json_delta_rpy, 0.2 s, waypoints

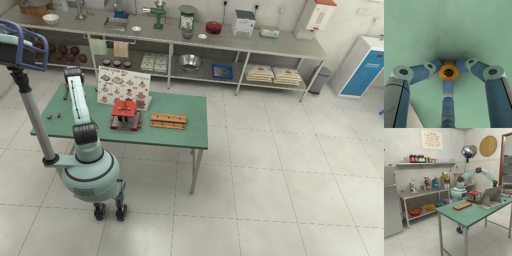R 546 229 21, 0 0 -100, 72 69 0, 24, tips 0 -19 147, 18 11 146, -17 10 146. Base. Camera -977 -458 1437, 68 -11 -73, -3 -99 11

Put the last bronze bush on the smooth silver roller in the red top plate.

{"arm": {"position": {"x": 0.1, "y": 0.0, "z": 0.3}, "grip": 0.06, "thumb": {"thumb_x": 0.0, "thumb_y": 16.6, "thumb_z": -8.3}, "index": {"index_x": -19.4, "index_y": -11.5, "index_z": -11.3}, "middle": {"middle_x": 20.4, "middle_y": -11.6, "middle_z": -12.3}}, "base": {"forward": 0.2, "left": -0.1, "turn_left": 0.0}}
